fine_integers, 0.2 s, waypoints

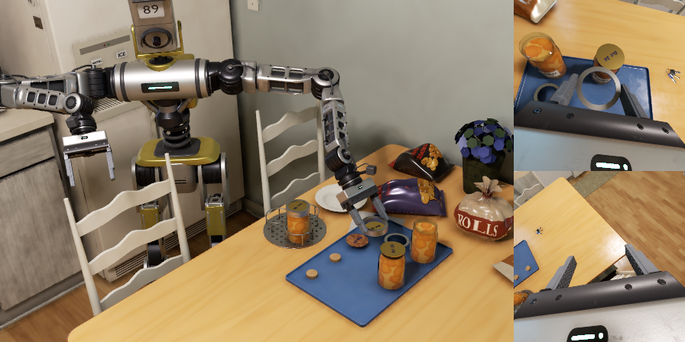R 542 -118 388, 68 21 -71, 30 -95 0, 89. L 459 625 160, 55 44 -71, 62 -78 0, 75. Base. Camera 1858 373 1148, -87 -4 -50, -2 100 -6
54181,-11782,38830,-27690,-4223,-11477,8896,45946,62486,15986,-25386,-8817,-10509,7478,0,0,0

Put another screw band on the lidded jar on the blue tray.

54201,-11775,38823,-27691,-4225,-11473,8896,48854,63905,18386,-25012,-9428,-10353,7278,0,1,0
